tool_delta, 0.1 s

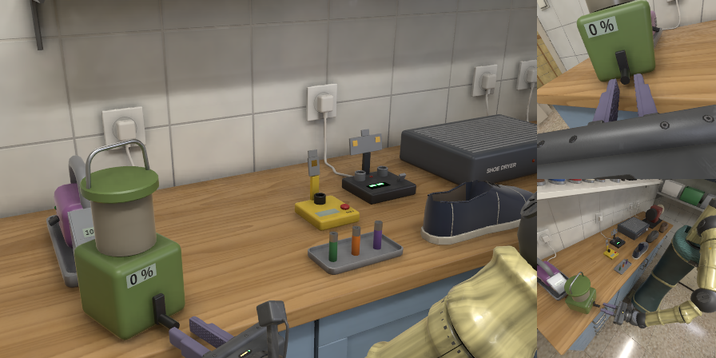R -109 439 601, -72 0 69, 69 0 72, 22. Camera 460, 0 36 93, 100 1 0

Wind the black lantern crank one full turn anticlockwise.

R498500519501500502500
